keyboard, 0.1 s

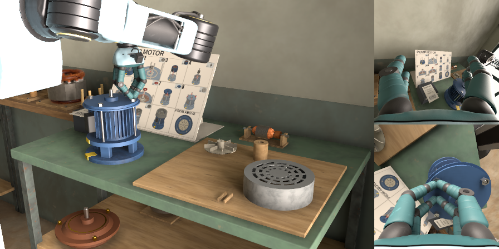R -168 284 1137, 0 100 -1, -86 0 -50, 0, tips 17 -6 130, 19 7 130, -19 5 131, -19 -5 131. L -516 68 1336, 93 7 35, 36 -31 -88, 112, tips 19 66 131, 19 -66 131, -19 -66 131, -19 66 131. Base. Camera 472, 0 32 95, 100 1 0

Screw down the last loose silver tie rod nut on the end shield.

R> r3 thumb 0 -9 3 index 0 12 5 middle 0 13 6 ring 0 -13 6
